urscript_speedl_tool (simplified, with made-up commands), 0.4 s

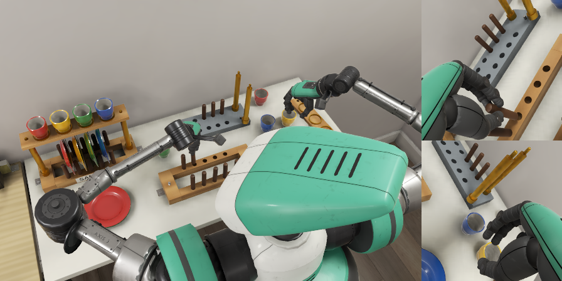R 290 959 846, 0 100 1, -80 0 60, 26, tips 15 26 124, 24 67 125, 6 67 125, -10 40 66, -22 39 59. L -36 990 719, 1 100 -1, -12 -1 -99, 5, tips 15 -35 124, 24 -53 125, 6 -58 125, -10 -42 56, -22 -42 51. Base. Camera 1946, 1 80 60, 100 -2 0

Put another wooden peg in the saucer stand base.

right: speedl(in_tool([0.000, 0.000, 0.000, 0.00, 0.00, 0.00]), a=5)
right: rq_move(187)
right: set_thumb([0.000, 0.000, 0.000])
right: set_index([0.000, 0.000, 0.000])
right: set_middle([0.000, 0.000, 0.000])
right: set_ring([0.000, 0.000, 0.000])
right: set_little([0.000, 0.000, 0.000])
left: speedl(in_tool([0.001, 0.000, 0.004, 0.00, 0.00, 0.00]), a=5)
left: rq_move(255)
left: set_thumb([0.000, 0.000, 0.000])
left: set_index([0.000, 0.000, 0.000])
left: set_middle([0.000, 0.000, 0.000])
left: set_ring([0.000, 0.000, 0.000])
left: set_little([0.000, 0.000, 0.000])
set_base([0.000, 0.000, 0.000])
